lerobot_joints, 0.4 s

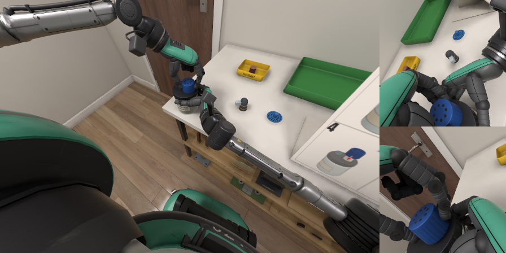R joints 50 14 -74 108 -19 -46 140, 465 225 70, 18 95 -25, 98 -18 1, 84, tips 15 -3 124, 21 100 126, 4 92 126, -13 92 121, -28 94 107. L joints -27 105 43 121 114 -51 -22, 459 210 119, -1 1 -100, -53 85 1, 33, tips 14 -23 124, 24 -71 125, 5 -71 125, -10 -43 56, -22 -42 51. Torso joints 167. Base. Head 26 46. Camera 165 35 395, 45 30 -84, 42 -90 -10
{"right_j1.pos": 50.3, "right_j2.pos": 13.7, "right_j3.pos": -74.2, "right_j4.pos": 108.1, "right_j5.pos": -19.3, "right_j6.pos": -46.0, "right_j7.pos": 140.3, "right_grip.pos": 88, "right_thumb_x.pos": 15.2, "right_thumb_y.pos": -3.1, "right_thumb_z.pos": 124.4, "right_index_x.pos": 21.0, "right_index_y.pos": 100.4, "right_index_z.pos": 125.9, "right_middle_x.pos": 3.8, "right_middle_y.pos": 91.6, "right_middle_z.pos": 125.7, "right_ring_x.pos": -12.8, "right_ring_y.pos": 92.3, "right_ring_z.pos": 121.4, "right_little_x.pos": -27.8, "right_little_y.pos": 94.0, "right_little_z.pos": 107.0, "left_j1.pos": -27.2, "left_j2.pos": 105.1, "left_j3.pos": 42.7, "left_j4.pos": 121.4, "left_j5.pos": 113.6, "left_j6.pos": -50.9, "left_j7.pos": -21.8, "left_grip.pos": 34, "left_thumb_x.pos": 14.4, "left_thumb_y.pos": -23.4, "left_thumb_z.pos": 124.0, "left_index_x.pos": 23.8, "left_index_y.pos": -71.0, "left_index_z.pos": 125.3, "left_middle_x.pos": 4.7, "left_middle_y.pos": -71.1, "left_middle_z.pos": 125.2, "left_ring_x.pos": -10.0, "left_ring_y.pos": -43.2, "left_ring_z.pos": 55.8, "left_little_x.pos": -21.8, "left_little_y.pos": -41.6, "left_little_z.pos": 50.7, "t1.pos": 167.3, "forward.pos": 0.0, "left.pos": 0.0, "turn_left.pos": 0.0, "pan.pos": 25.8, "tilt.pos": 45.9}

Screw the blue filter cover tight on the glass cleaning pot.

{"right_j1.pos": 50.6, "right_j2.pos": 13.7, "right_j3.pos": -74.2, "right_j4.pos": 108.1, "right_j5.pos": -18.6, "right_j6.pos": -46.1, "right_j7.pos": 140.1, "right_grip.pos": 72, "right_thumb_x.pos": 18.1, "right_thumb_y.pos": 48.1, "right_thumb_z.pos": 118.1, "right_index_x.pos": 20.5, "right_index_y.pos": 79.4, "right_index_z.pos": 128.9, "right_middle_x.pos": 4.0, "right_middle_y.pos": 78.6, "right_middle_z.pos": 124.6, "right_ring_x.pos": -12.5, "right_ring_y.pos": 88.6, "right_ring_z.pos": 121.6, "right_little_x.pos": -27.8, "right_little_y.pos": 93.9, "right_little_z.pos": 107.0, "left_j1.pos": -43.4, "left_j2.pos": 119.6, "left_j3.pos": 54.0, "left_j4.pos": 100.4, "left_j5.pos": 141.7, "left_j6.pos": -73.7, "left_j7.pos": -81.4, "left_grip.pos": 19, "left_thumb_x.pos": 19.6, "left_thumb_y.pos": -65.5, "left_thumb_z.pos": 104.9, "left_index_x.pos": 20.9, "left_index_y.pos": -46.4, "left_index_z.pos": 117.3, "left_middle_x.pos": 5.0, "left_middle_y.pos": -48.2, "left_middle_z.pos": 116.0, "left_ring_x.pos": -10.1, "left_ring_y.pos": -43.5, "left_ring_z.pos": 55.6, "left_little_x.pos": -21.3, "left_little_y.pos": -41.2, "left_little_z.pos": 51.0, "t1.pos": 167.2, "forward.pos": 0.0, "left.pos": 0.1, "turn_left.pos": 0.0, "pan.pos": 25.7, "tilt.pos": 45.8}
